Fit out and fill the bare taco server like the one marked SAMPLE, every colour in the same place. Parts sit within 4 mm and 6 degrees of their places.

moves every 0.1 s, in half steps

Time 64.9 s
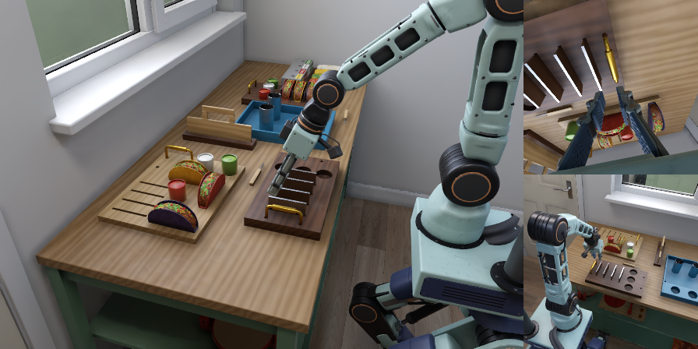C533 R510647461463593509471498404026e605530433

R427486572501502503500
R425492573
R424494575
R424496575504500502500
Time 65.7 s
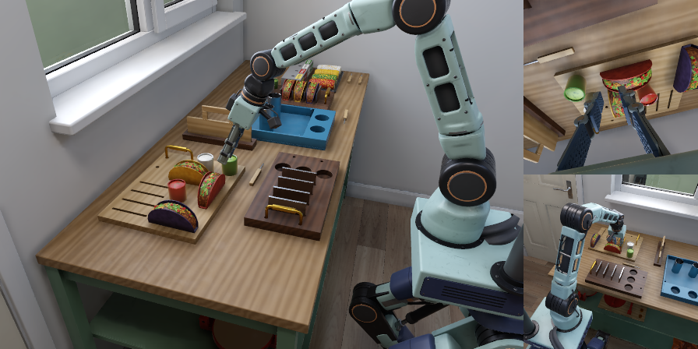C533 R476644493462592511470499404031e574539448

R425496573
R424496575
R424496575503500504500
R425496573
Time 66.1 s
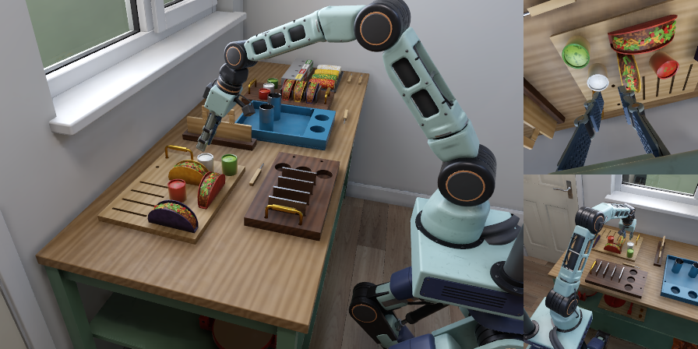C533 R460643509461591511470499404031e561550458

R423498572502502505500
R425504573
R428508571
R438516560503500504500
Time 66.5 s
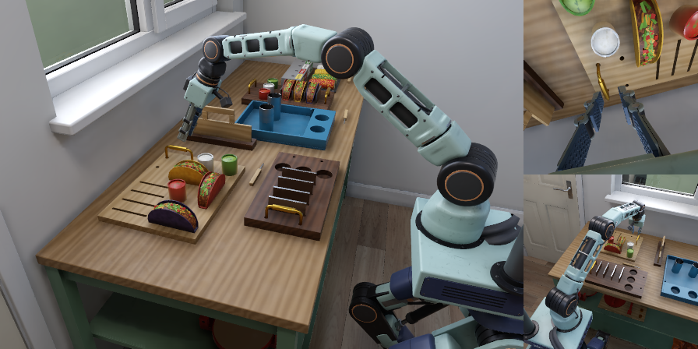C533 R444645524460591511470499405031e547568468

R453522545
R471520525503502504500
R484516512
R494508503
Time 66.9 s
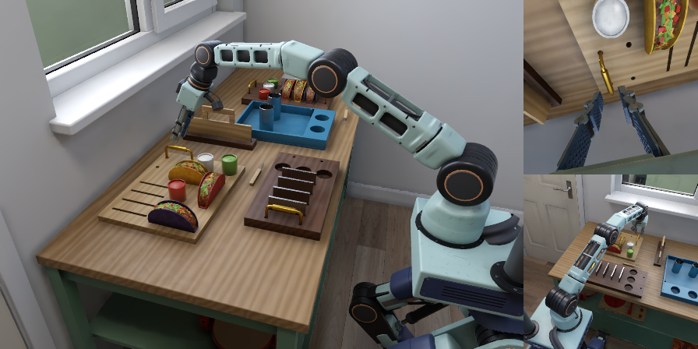C533 R439649529459591512469499405031e542581473

hold
hold
hold
hold
R500508500
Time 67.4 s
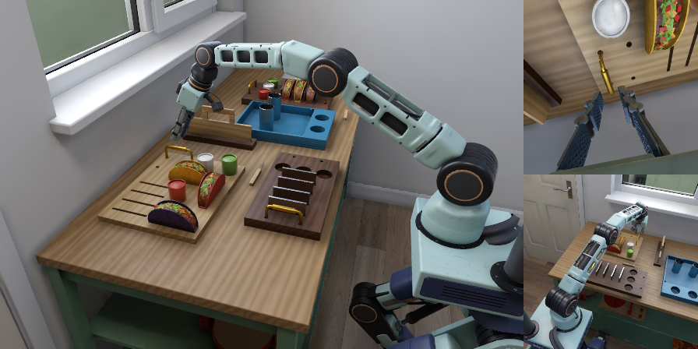C533 R439649529459590513469499405031e542580473

R499518502
R499532502
R500542500
R500542500
